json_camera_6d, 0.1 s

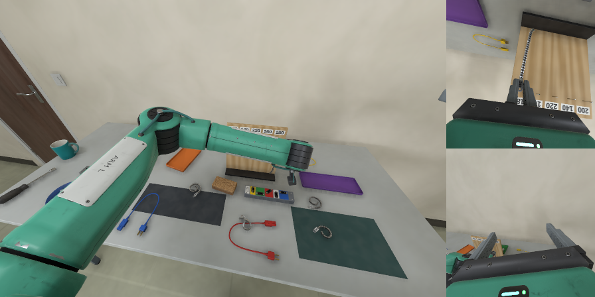R 450 -99 268, -5 -57 82, 99 -15 -4, 110. L 236 7 649, 15 -6 99, -98 -11 14, 11. Base. Head 5 39. Camera 645, 0 -78 -63
{"right": {"position": [0.450, -0.099, 0.268], "rotation": [-0.149, -0.805, -0.575, 0.987, -0.152, -0.042], "gripper": 0.110}, "left": {"position": [0.236, 0.007, 0.649], "rotation": [-0.102, 0.992, 0.076, -0.984, -0.112, 0.139], "gripper": 0.011}, "base": [0.000, 0.000, 0.000], "head": [0.087, 0.681]}

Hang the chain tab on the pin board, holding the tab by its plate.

{"right": {"position": [0.450, -0.099, 0.268], "rotation": [-0.150, -0.804, -0.575, 0.987, -0.153, -0.043], "gripper": 0.110}, "left": {"position": [0.235, 0.007, 0.648], "rotation": [-0.102, 0.992, 0.076, -0.984, -0.112, 0.139], "gripper": 0.000}, "base": [0.000, 0.000, 0.000], "head": [0.087, 0.681]}
